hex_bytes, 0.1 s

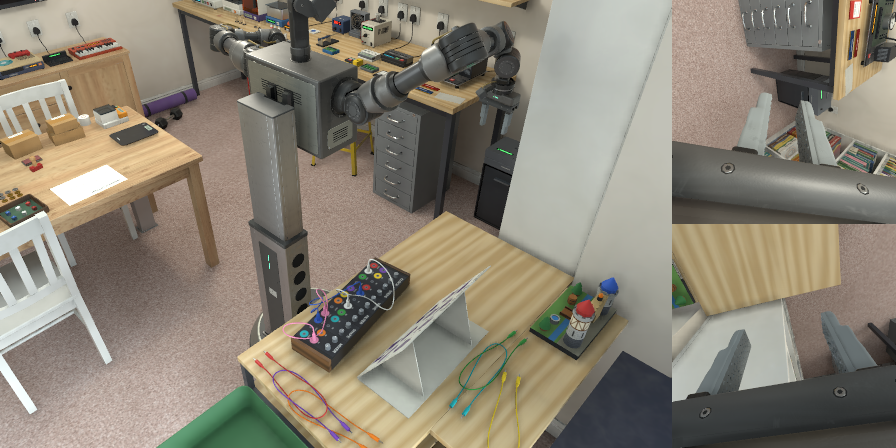R 488 781 1489, -1 100 4, -69 -4 72, 68. L -117 957 2375, 50 70 51, 70 -67 24, 25. Base. Camera 2115, -1 62 79, 100 2 0

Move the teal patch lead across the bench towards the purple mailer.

8446AB87A79B7BE852BF3800800800800800800C69800800800
